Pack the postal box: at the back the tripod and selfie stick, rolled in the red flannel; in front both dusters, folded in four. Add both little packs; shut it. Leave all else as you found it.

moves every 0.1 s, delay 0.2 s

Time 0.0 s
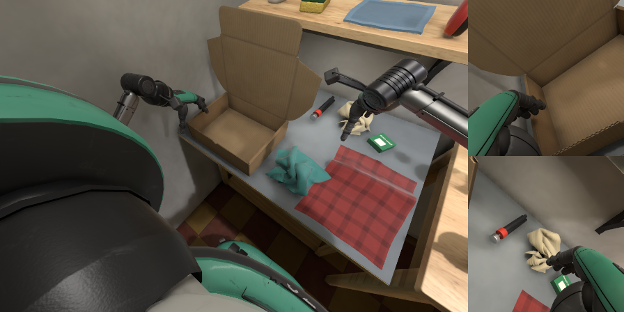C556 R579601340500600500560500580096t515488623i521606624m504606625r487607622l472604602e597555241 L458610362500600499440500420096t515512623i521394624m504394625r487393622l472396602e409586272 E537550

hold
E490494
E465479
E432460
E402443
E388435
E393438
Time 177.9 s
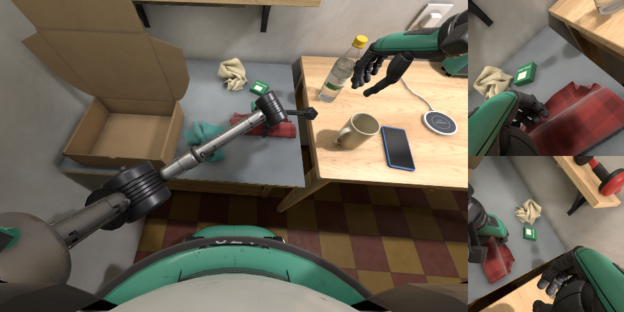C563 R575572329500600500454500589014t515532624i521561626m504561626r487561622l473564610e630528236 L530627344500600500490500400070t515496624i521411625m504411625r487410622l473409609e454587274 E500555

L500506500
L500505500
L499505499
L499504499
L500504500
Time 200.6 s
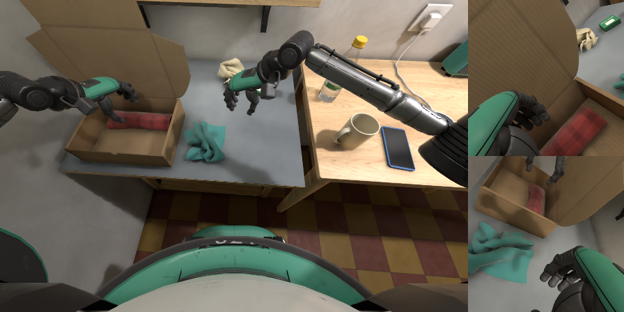C563 R506604342501600500408501539040t515520624i521574626m504574626r487575622l473577610e595562283 L423603340505599513465514407058t515490624i521417625m504416625r488416621l472414609e379557234 E500555

R481518504500494501500
R482518503501494500500
R482518503501494500500
R484519503500494500500
R486518502500495500500
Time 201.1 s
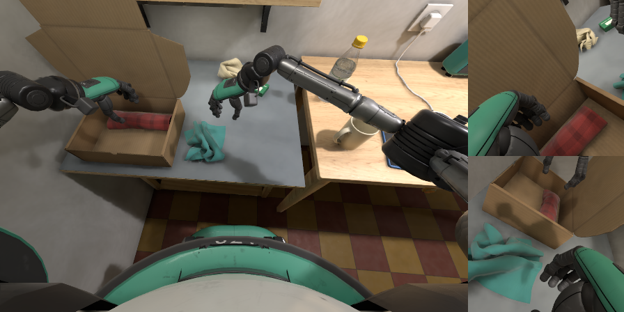C563 R495614344501600500403501525040t515520624i521574626m504574626r487575622l473577610e583565287 L423603340505599513465514407058t515490624i521417625m504416625r488416621l472414609e379557234 E500555

R491512501501497500500
hold
hold
R500499500500500501500
R500499500
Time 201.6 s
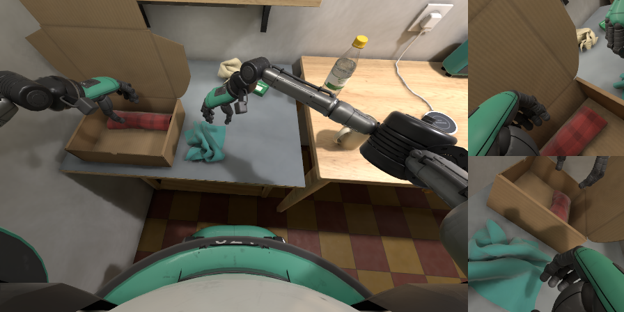C563 R489621345501600500402501518040t515520624i521574626m504574626r487575622l473577610e576568288 L424603340505599513465514407058t515490624i521417625m504416625r488416621l472414609e379557234 E500555

hold
hold
hold
R498505502500498500500
R496511503500497500500
R495513504500497500500
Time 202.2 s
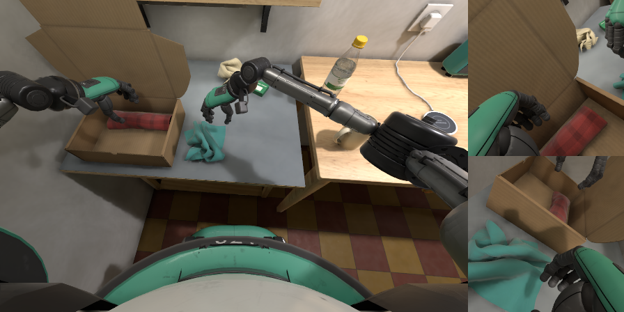C563 R489621345500600500402500518040t515520624i521574626m504574626r487575622l473577610e576568288 L423603340505599513465514407058t515490624i521417625m504416625r488416621l472414609e379557234 E500555

R495513504500497500500
R495512504500497500500
R495512503500497500500
R497507502
hold
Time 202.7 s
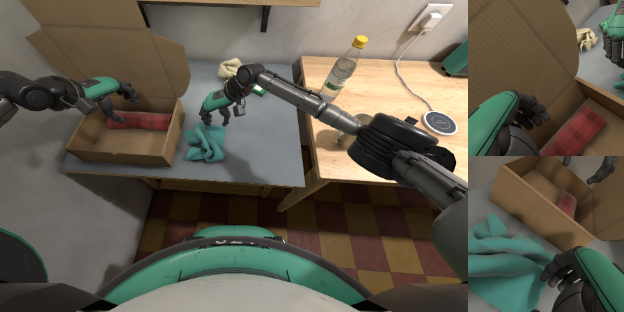C563 R486627347500600500401500512040t515520624i521574626m504574626r487575622l473577610e570569289 L424603340505599513465514407058t515490624i521417625m504416625r488416621l472414609e379557234 E500555

hold
R501500500
hold
R500502500
R500503500
R500504500
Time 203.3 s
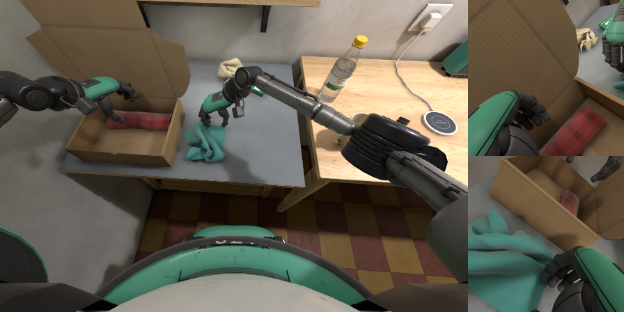C563 R485629348500600500401500511040t515520624i521574626m504574626r487575622l473577610e568570289 L423603340505599513465514407058t515490624i521417625m504416625r488416621l472414609e379557234 E500555

R500504500
R500504500
R500504500
R500504500501500500500
R500504500
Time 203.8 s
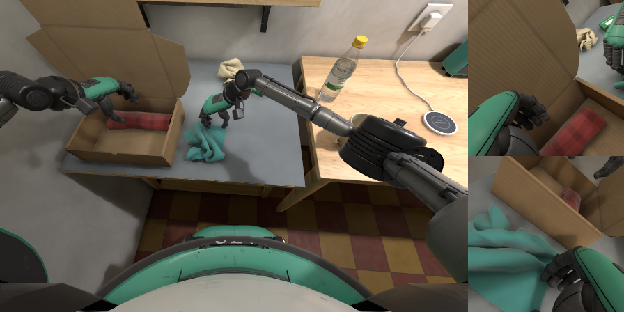C563 R485632348500600500401500511040t515520624i521574626m504574626r487575622l473577610e567570289 L424603340505599513465514407058t515490624i521417625m504416625r488416621l472414609e379557234 E500555

R500500500500500500500
Ri500501500
R500500500
hold
Rm500501500
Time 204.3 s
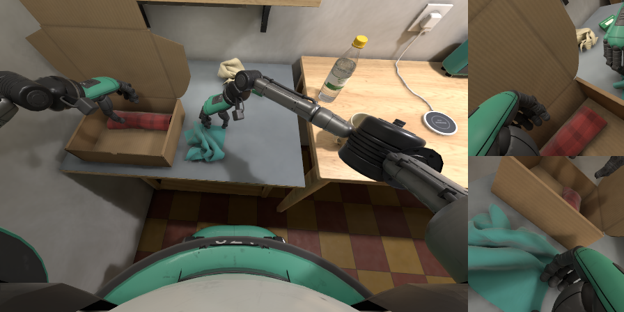C563 R485632348500600500401500511040t515519624i521574625m504574625r487575622l473577610e567570288 L424603340505599513465514407058t515490624i521417625m504416625r488416621l472414609e379557234 E500555

hold
hold
R500501500
hold
R500502500
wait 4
Rt500503500i500496500m500497500r500496500l500498500
Rt500505500i500495500m500495500r500495500l500497500
R500503500i500495500r500495500l500497500
Ri500494500m500495500r500494500l500496500
Rt500501500i500494500m500495500r500494500l500496500
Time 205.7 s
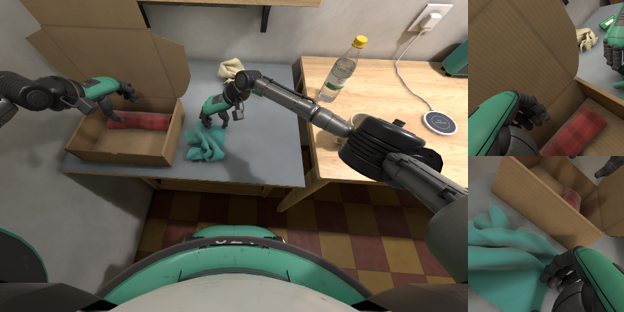C563 R485632348500600500401500511037t515519625i521572626m504571625r487571622l472575610e567571289 L423603340505599513465514407058t515490624i521417625m504416625r488416621l472414609e379557234 E500555

R500502500i500494500m500495500r500494500l500496500
Ri500493500m500495500r500494500l500495500
Ri500492499m500495500r500494500l500495500
R502503499500500499500i500491499m500495500r500494500l500495500
Ri500496499m500495500r500494500l500494500
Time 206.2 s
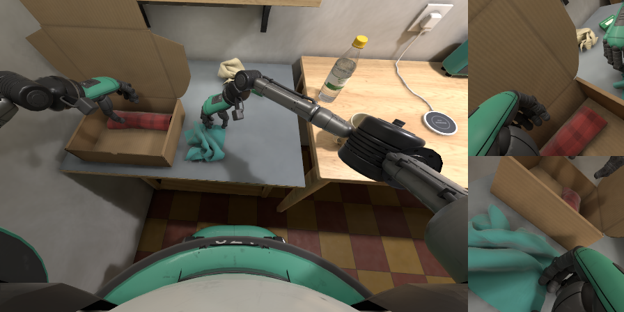C563 R485632348500600500401499511031t515519625i521567627m504564625r487563622l472569610e567571289 L424603340505599513465514407058t515490624i521417625m504416625r488416621l472414609e379557234 E500555

Rm500495500r500494500l500494500
Rm500495500r500494500l500494500
Rm500495500r500494500l500494500
Rm500495500r500494500l500494500
Rm500495500r500494499l500494500
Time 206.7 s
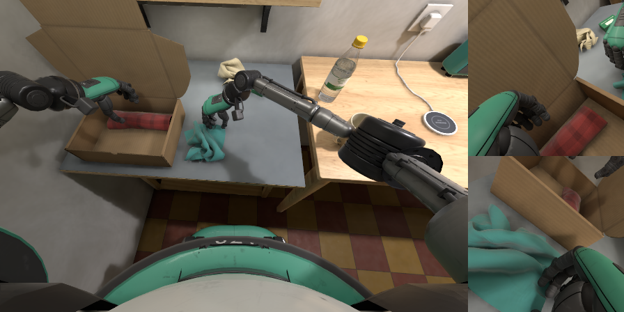C563 R485632348500600500401500511026t515520625i521566626m504556625r487553622l472560610e567571289 L424603340505599513465514407058t515490624i521417625m504416625r488416621l472414609e379557234 E500555

R502504500m500494500l500494499
Rm500494500l501494499
R502503500t500510499i499494499m500498499r500504500l501500500
Rt501522495i499488496m500497497r500504500
Rt503532491i499482495m501494496r500503500l500501500
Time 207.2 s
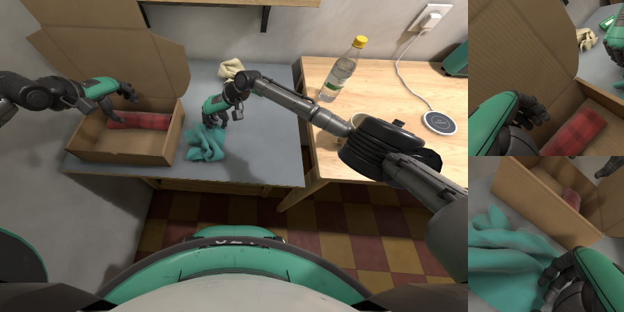C563 R485632348500600501401500511022t515520625i521565626m504549626r487547621l472551609e567571289 L424603340505599513465514407058t515490624i521417625m504416625r488416621l472414609e379557234 E500555

Rt503528490i499482494m501493496r500499500l500499500
R501501500t502518493m501493497l500498500
Rt501515494i500489496m500494498r500497500l500497500
R501502500t501515494i500488496m500495499
Rt501516493i500487495
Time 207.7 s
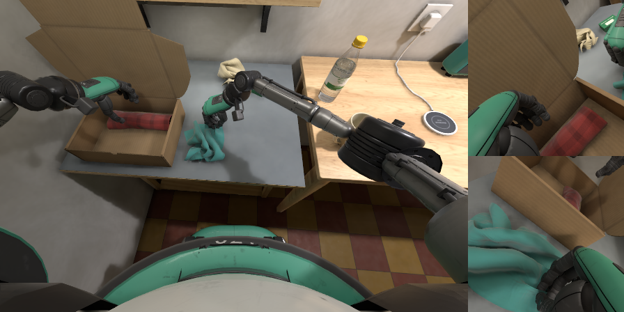C563 R485632348500600500401500511000t517542620i520555624m505543622r487549621l473551609e566571289 L424603340505599513465514407058t515490624i521417625m504416625r488416621l472414609e379557234 E500555

R500503499t501516493i499486495
Rt501517493
Ri498486495
Ri498486495
Rt501518492i498485494
R501503499
hold
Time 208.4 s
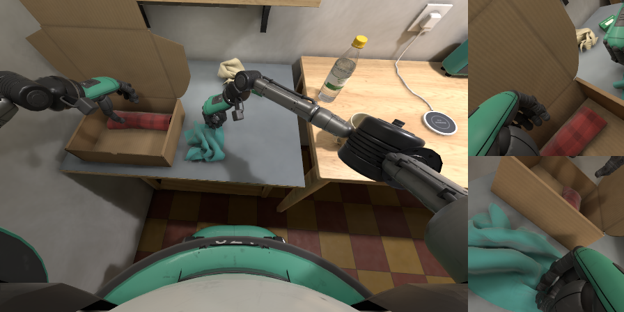C563 R485632348500600500401500511000t517542621i521555625m505540622r487547621l472549609e566571289 L423603340505599513465514407058t515490624i521417625m504416625r488416621l472414609e379557234 E500555

R500502500
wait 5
R501498501
R502495501
R503493501
R504492501
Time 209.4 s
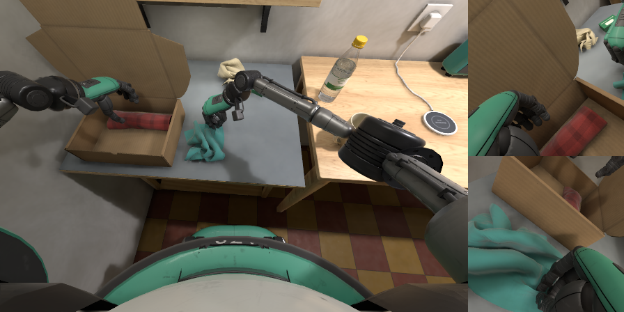C563 R485632348500600500401500511000t516542622i520555625m505540622r487547621l472549609e567571289 L424603340505599513465514407058t515490624i521417625m504416625r488416621l472414609e379557234 E500555

R505493501i500484494
R506494501
R508495501500501500500
R510495501500502501500t502519491
R514495501499502500500
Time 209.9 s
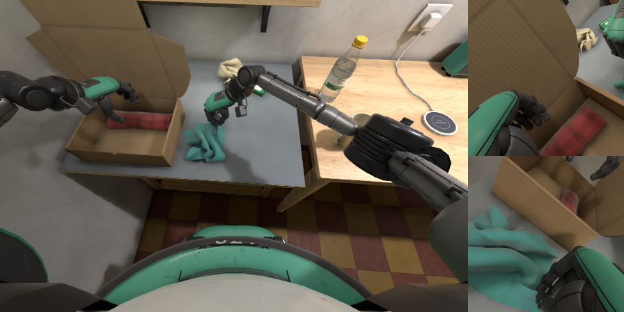C563 R488629348501600500401501511000t516542622i520555625m505540622r487547621l472549609e569570289 L424603340505599513465514407058t515490624i521417625m504416625r488416621l472414609e379557234 E500555

R516495502499502500500
R519496503500502500500
R520497501500502500500
R522497502500502500500
R522497502500502500500
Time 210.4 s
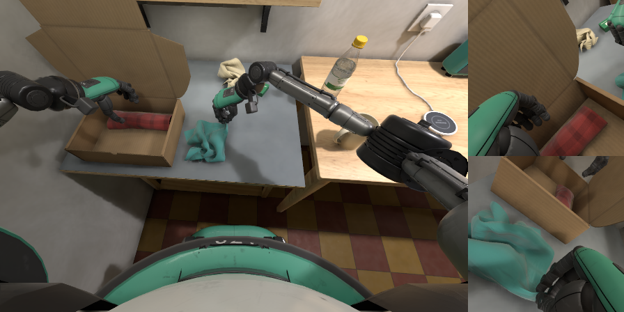C563 R495626349500600500401500514000t516542622i520555626m505540622r487547621l472549609e576569287 L424603340505599513465514407058t515490624i521417625m504416625r488416621l472414609e379557234 E500555

R521498502
R520499502500501500500
R519500502500502500500
R517500502500502500500
R516499502500502500500
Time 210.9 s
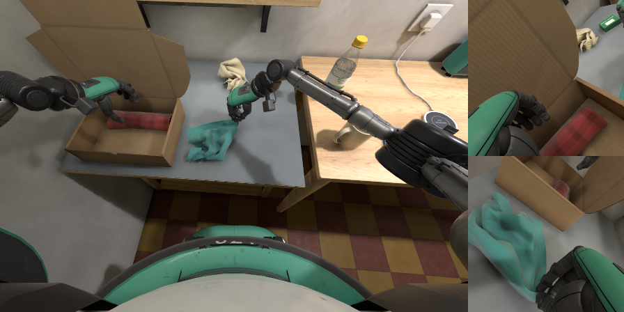C563 R507625351500600500402500517000t516542622i520555626m505540622r487547621l472549609e584569284 L424603340505599513465514407058t515490624i521417625m504416625r488416621l472414609e379557234 E500555

R517499503499502500500
R517500503500502500500e510496497
R517500502500502500500
R517499502500502500500
R517500502500502499500
